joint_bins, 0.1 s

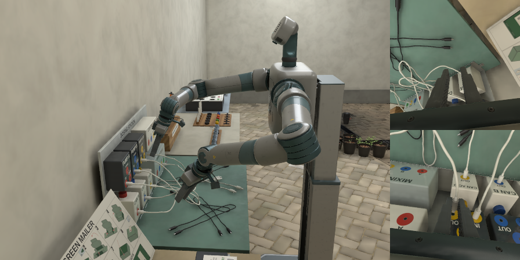R joints 80 14 -89 92 59 -85 80, 691 11 218, 37 -1 -93, 2 100 0, 13. L joints 40 89 -64 126 70 -37 7, 495 404 195, 47 -33 -82, 58 82 0, 25. Torso joints 825. Base. Camera 288 1671 887, 11 -94 -31, -99 -11 -3

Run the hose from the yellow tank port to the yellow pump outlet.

128 128 128 128 128 128 128 0 128 128 128 128 128 128 128 51 128 128 128 128
